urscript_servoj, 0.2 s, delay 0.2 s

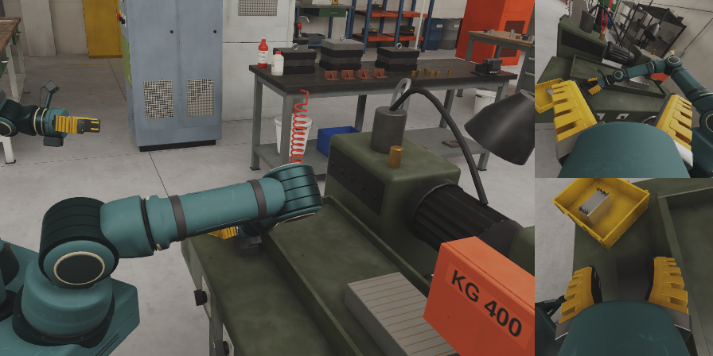R joints 47 65 39 98 -30 5 124, 638 -193 21, 53 54 -66, 72 -70 0, 65. L joints -2 6 -18 145 89 67 42, 406 100 356, 43 -90 -7, -85 -43 31, 87. Torso joints 119. Camera -409 -683 732, 84 34 -42, 39 -92 5
servoj([0.8259, 1.1281, 0.6768, 1.7095, -0.5256, 0.0830, 2.1556]) # right
rq_move(64) # right
servoj([-0.0351, 0.0987, -0.3103, 2.5263, 1.5617, 1.1640, 0.7271]) # left
rq_move(1) # left
set_torso([0.119])

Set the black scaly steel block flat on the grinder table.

servoj([0.8307, 1.1666, 0.6707, 1.6862, -0.5316, 0.0773, 2.1354]) # right
rq_move(67) # right
rq_move(0) # left
